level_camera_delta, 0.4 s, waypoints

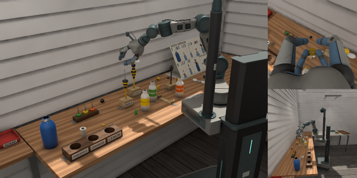R -74 543 1656, -66 71 22, 70 49 51, 42, tips 0 -30 157, 30 0 157, 0 30 158, -30 0 158. Base. Camera 859, -1 41 91, 100 3 0

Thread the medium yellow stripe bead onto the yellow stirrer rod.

R490511478500500501486t500501500i500500500m500493498r508500498 B500500500
